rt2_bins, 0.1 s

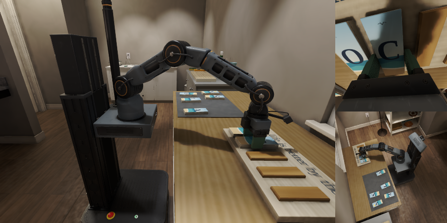R 599 -246 845, 3 0 -100, 3 -100 0, 61. Base. Camera 298 -788 1183, -5 92 -38, 100 5 -1

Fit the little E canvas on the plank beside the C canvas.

0 128 129 135 128 128 132 89 128 128 128
